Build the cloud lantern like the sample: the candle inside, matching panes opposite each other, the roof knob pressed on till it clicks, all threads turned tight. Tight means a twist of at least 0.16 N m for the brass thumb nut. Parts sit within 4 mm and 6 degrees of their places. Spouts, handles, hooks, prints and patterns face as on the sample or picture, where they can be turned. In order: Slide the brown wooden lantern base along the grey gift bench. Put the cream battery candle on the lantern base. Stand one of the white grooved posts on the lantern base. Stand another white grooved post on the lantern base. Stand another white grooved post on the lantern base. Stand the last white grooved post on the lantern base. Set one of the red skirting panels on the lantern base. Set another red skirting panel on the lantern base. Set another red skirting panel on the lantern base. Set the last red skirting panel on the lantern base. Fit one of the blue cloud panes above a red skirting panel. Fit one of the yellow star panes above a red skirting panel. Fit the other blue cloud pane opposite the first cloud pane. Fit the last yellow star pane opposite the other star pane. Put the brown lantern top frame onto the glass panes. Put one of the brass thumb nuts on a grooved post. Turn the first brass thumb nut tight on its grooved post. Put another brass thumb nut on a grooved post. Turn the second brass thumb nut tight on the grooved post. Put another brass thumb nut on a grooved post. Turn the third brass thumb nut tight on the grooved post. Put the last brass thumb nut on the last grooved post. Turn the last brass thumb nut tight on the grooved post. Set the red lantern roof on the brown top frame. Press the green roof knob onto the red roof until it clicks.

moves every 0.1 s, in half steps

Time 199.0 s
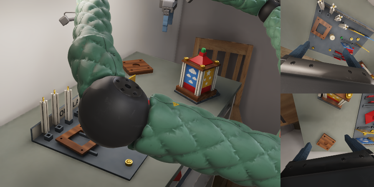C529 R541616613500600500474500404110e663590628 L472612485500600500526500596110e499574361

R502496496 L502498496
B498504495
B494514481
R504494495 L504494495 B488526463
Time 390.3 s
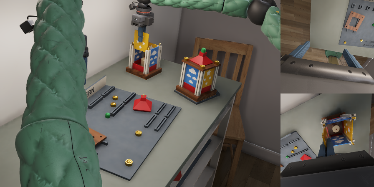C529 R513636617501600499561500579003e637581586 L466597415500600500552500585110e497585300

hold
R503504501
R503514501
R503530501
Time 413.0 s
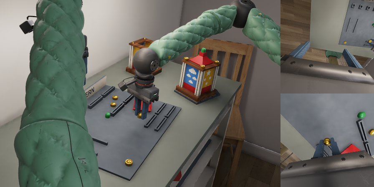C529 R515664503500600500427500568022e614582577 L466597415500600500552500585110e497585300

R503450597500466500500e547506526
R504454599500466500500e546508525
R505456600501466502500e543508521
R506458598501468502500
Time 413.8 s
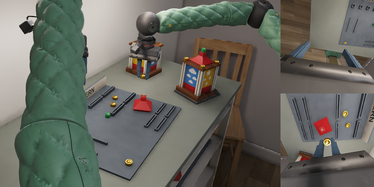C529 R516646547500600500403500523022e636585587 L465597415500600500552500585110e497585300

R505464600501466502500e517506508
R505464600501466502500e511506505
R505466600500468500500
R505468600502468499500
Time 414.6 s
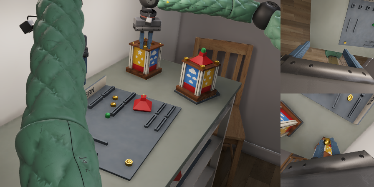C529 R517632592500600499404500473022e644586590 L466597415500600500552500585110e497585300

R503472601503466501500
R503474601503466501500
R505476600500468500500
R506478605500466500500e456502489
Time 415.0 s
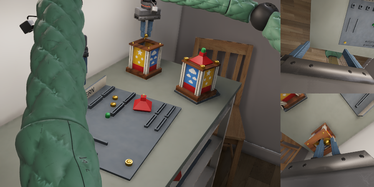C529 R517627614500600499414500449022e642588590 L466597415500600500552500585110e497585300

R505482603503466501500
R504486599503466501500
R504498592503468501500
R503512573503472501500
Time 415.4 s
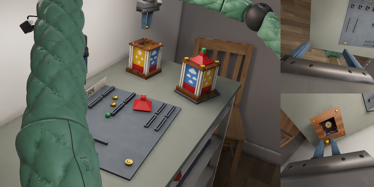C529 R518625636500600499429500429022e635588588 L466597415500600500552500585110e497585300

R502522549502480499500
R501524526500488500500
R502518506501494502500
R503508498
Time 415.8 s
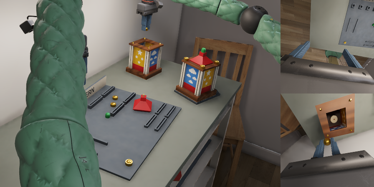C529 R518630644500600500437500422022e632591588 L465597415500600500552500585110e497585300

R503500498
hold
hold
hold
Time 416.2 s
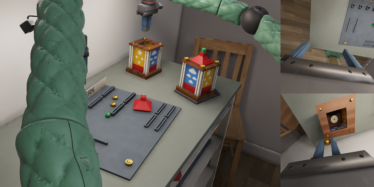C529 R518631643500600500437500422022e632591588 L466597415500600500552500585110e497585300

hold
R502496496
R503496493
hold
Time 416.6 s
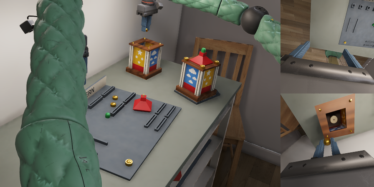C529 R518631643500600500437500422022e633591588 L466597415500600500552500585110e497585300

hold
hold
R502496499
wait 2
R503504498
R502512499
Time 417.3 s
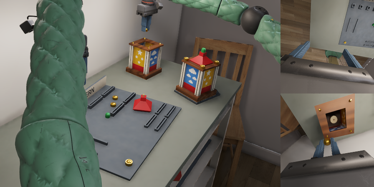C529 R518631643500600500437500422022e633591588 L466597415500600500552500585110e497585300

R503524501
R501532502
R503530501
R502520499
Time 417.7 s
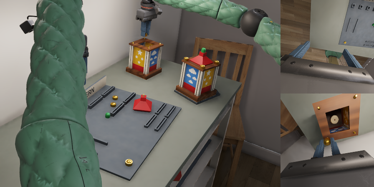C529 R518638643500600500437500422022e633594589 L466597415500600500552500585110e497585300

R502512496
R502508496
hold
hold
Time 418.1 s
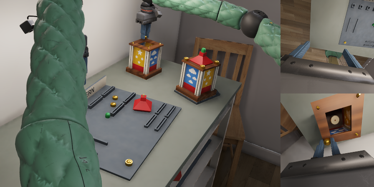C529 R518641643500600500437500422022e634596589 L466597415500600500552500585110e497585300

hold
R502496499
R502496499500508500500
R502496499500546500500e472498490
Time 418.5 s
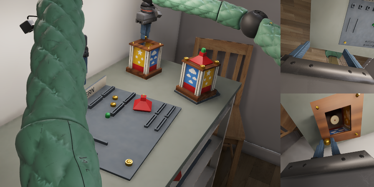C529 R518641643500600500435500424022e634596589 L466597415500600500552500585110e497585300

R502496499500586500500
R502496499500604500500
R502496499500608500500
R503496498500610500500
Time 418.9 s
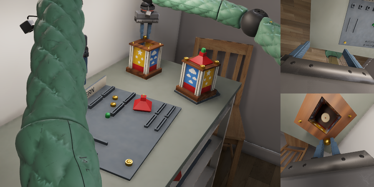C529 R518641643500600500401500485022e633594589 L466597415500600500552500585110e497585300

R503496498500608500500e474498491
R503496498500606500500
R503496498500606500500
R502496499500608500500
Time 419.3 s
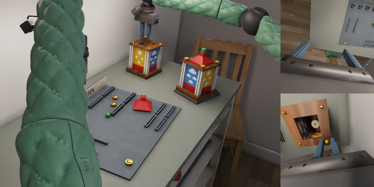C529 R518641643500600500422500562022e634593589 L466597415500600500552500585110e497585300

R502496499498606501500
R503496498498608501500e474498491
R503496498500608500500
R502496496500606500500
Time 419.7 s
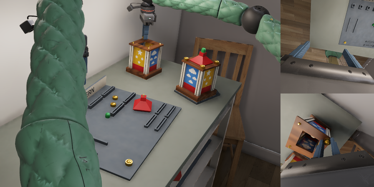C529 R518641643500600500491500600022e633591588 L466597415500600500552500585110e497585300

R502496496500610500500
R503496498498610501500
R502496499498608501500e473500489
R502496499498608501500
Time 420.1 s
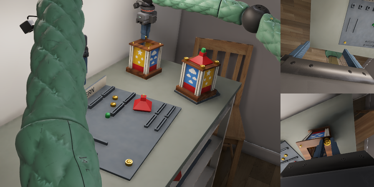C529 R518641643500600500567500574022e633589588 L466597415500600500552500585110e497585300

R501496497500606500500
R501496497501608502500
R501496497499608503500
R501496497499610503500e474498491
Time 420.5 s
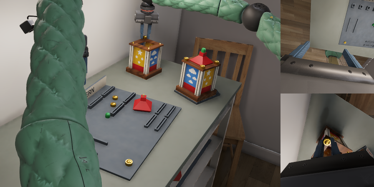C529 R518641643501600500600499503022e633588587 L466597415500600500552500585110e497585300

R501496497501610502500
R501496497501610502500
R502496499501608502500
R502496499501606502500
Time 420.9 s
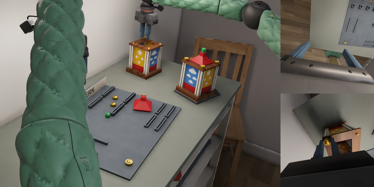C529 R518641643501600500570499429022e632585586 L466597415500600500552500585110e497585300

R502496499501608502500e473496489
R502496499501608502500
R502496499501600502500
R502496499501562502500
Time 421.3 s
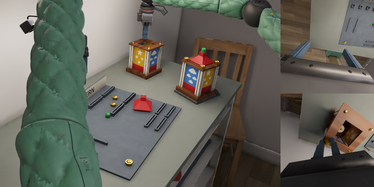C529 R518641643500600500498500400022e632582585 L466597415500600500552500585110e497586300

hold
hold
hold
R503496498500456500511
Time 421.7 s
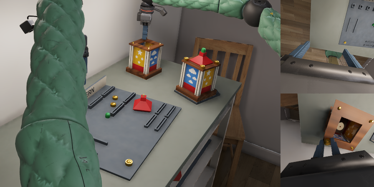C529 R518641643500600500489500401022e632582585 L466597415500600500552500585110e497585300

R503496498500410500500
R503496498500392500500
R503496501500392500500e475518495
R503496501501392502500
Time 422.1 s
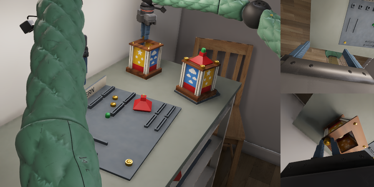C529 R518641643500600500559500419022e632584586 L466597415500600500552500585110e497585300

R502496499501392502500
R502496499500390500500
R502498499500390500500
R503498498500392500500
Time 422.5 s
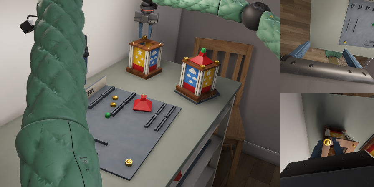C529 R518641643500600500599500487033e633587587 L466597415500600500552500585110e497585300

R503498498500390500500e477514494
R501496497501392502500
R501494497501392502500
R503496498500392500500
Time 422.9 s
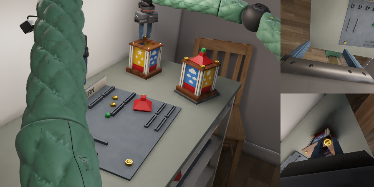C529 R518641643500600500576500565033e633589588 L466597415500600500552500585110e497585300

R504498499500394500500
R503498501500392500500
R502496499500392500500
R503496498500392500500e474512494
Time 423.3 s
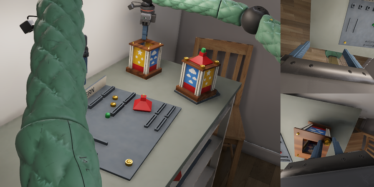C529 R518641643500600500504500600033e633591588 L466597415500600500552500585110e497585300

R503498498500392500500
R502496499500392500500
R502496499500392500500
R503498498500394500500
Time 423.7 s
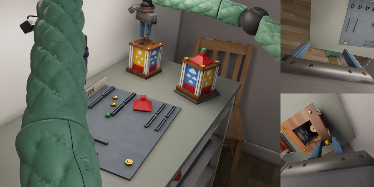C529 R518641643500600500430500571033e633593589 L466597415500600500552500585110e497586300

R503498498500392500500e477512494
R503496498500390500500
R502494499500392500500
R502496499500392500500
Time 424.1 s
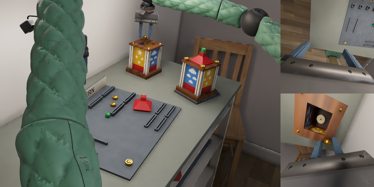C529 R518641643500600500400500497033e633594589 L466597415500600500552500585110e497585300

R502498499500392500500
R503498498500394500500e472510495
R503496498500398500500
R501494497500436500500
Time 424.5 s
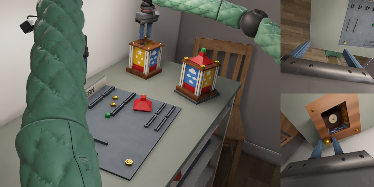C529 R518640643500600500432500426033e634595589 L466597415500600500552500585110e497585300

R502498499
hold
hold
R503496498500546500484
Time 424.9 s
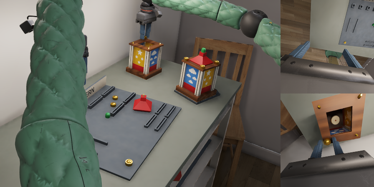C529 R518641643500600500440500420033e633595589 L466597415500600500552500585110e497585300

R503496498500592500500
R502496499500606500500e473496489
R501496497500608500500
R502496496501606502500
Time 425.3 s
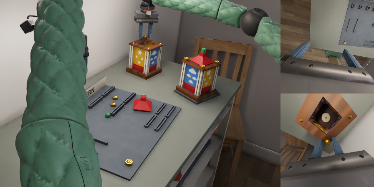C529 R518640643500600500401500483033e633593589 L466597415500600500552500585110e497585300

R503498498501608502500
R503498501500610500500
R503498501500608500500
R503498498500608500494e474498491
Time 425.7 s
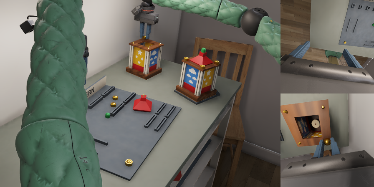C529 R518641643500600500419500559022e633593589 L466597415500600500552500585110e497585300

R503498498500610500500
R503498498500610500500
R503498498498608501500
R503498498498612501500
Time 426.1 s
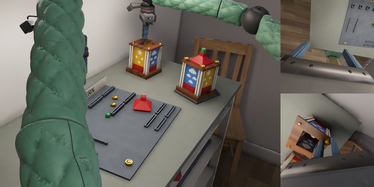C529 R518641643500600500490499599022e634591588 L466597415500600500552500585110e497585300

R502498499498608501500e472498490
R502498499498608501500
R503498498500610500500
R502498496500610500500
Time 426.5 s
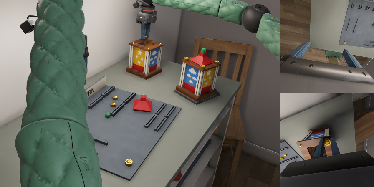C529 R518641643500600501566499575022e633589588 L466597415500600500552500585110e497585300

R501498497498606501500
R502498499498606501500
R502498499498608501500e473498489
R501498497501608502500
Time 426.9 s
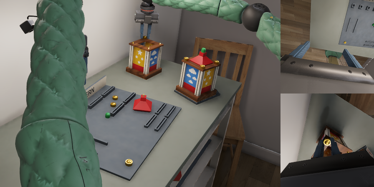C529 R518641643500600500600500502022e633587587 L466597415500600500552500585110e497585300

R501498497501608502500
R502498499501608502500
R502498499501608502500
R502498499501608502500e473496489
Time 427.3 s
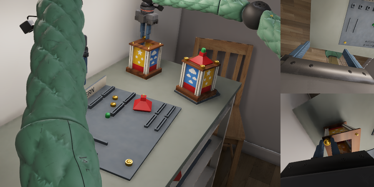C529 R518641643501600500571500429022e632585586 L466597415500600500552500585110e497585300

R502498499501610502500
R502498499501610502500
R502498499501600502500
R502498499501560502500
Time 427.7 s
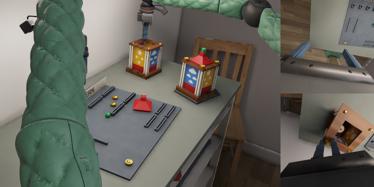C529 R518641643500600500498500400022e632583585 L466597415500600500552500585110e497585300

R503498501501524502500
hold
hold
R502498499500454500511
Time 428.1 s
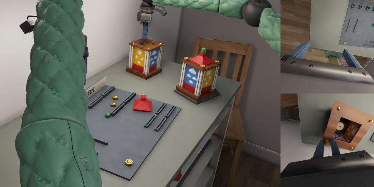C529 R518641643500600500488500401022e632582585 L466597415500600500552500585110e497585300

R502498499500408500500
R502498499501394502500
R504498499501390502500e480518499
R503496498500392500500
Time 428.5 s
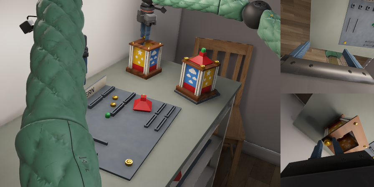C529 R518641643500600500558500419033e633585586 L466597415500600500552500585110e497585300

R502494499500390500500
R502496499500390500500
R502498499500390500500
R502498496500390500500e475516495
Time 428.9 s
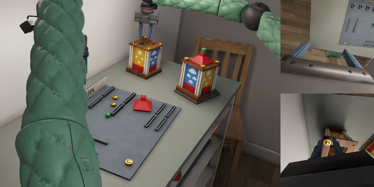C529 R518641643500600500600500498033e633588587 L466597415500600500552500585110e497586300

R503496498500390500500
R503494498500390500500
R502498499500394500500
R502498499501392502500
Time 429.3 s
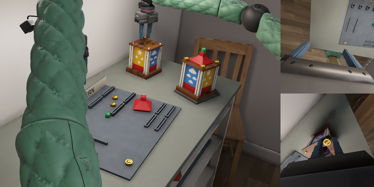C529 R518641643500600500576500565033e633589588 L466597415500600500552500585110e497586300

R502498499501392502500
R504498499500390500500e475514495
R504496499500392500500
R503494498500392500500
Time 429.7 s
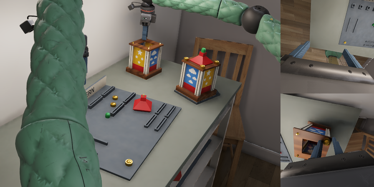C529 R518641643500600500504500600033e634591588 L466597415500600500552500585110e497585300

R503498498500392500500
R502498499500390500500
R502498499500390500500e469512494
R502496499500392500500
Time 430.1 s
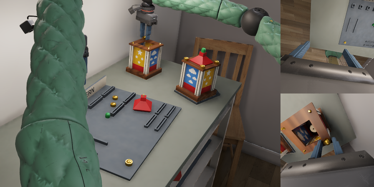C529 R518641643500600500430500572033e633593589 L466597415500600500552500585110e497586300

R502494499500392500500
R503498498500392500500
R502498496500390500500
R502498499500390500500e476512492
